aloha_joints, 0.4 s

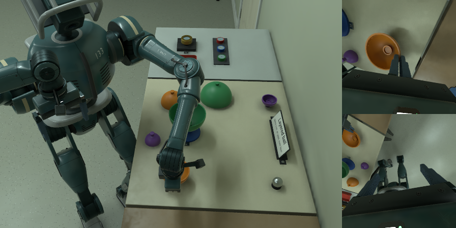R joints 135 46 -98 119 -50 97 -107, 314 -159 338, 0 0 -100, 0 -100 0, 110. L joints 94 8 -112 64 -74 89 -78, 504 78 62, -21 20 -96, 73 -62 -29, 5. Torso joints 359. Base. Camera 1031 -317 1039, -57 42 -70, 61 80 -2
[1.636, 0.141, -1.955, 1.112, -1.290, 1.560, -1.358, 0.05, 2.362, 0.803, -1.703, 2.069, -0.880, 1.697, -1.867, 1.00, 0.359, 0.000, 0.000, 0.000]

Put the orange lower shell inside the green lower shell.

[1.719, 0.188, -1.918, 1.187, -1.255, 1.627, -1.335, 0.00, 2.362, 0.803, -1.703, 2.070, -0.880, 1.697, -1.867, 1.00, 0.359, 0.000, 0.000, 0.000]
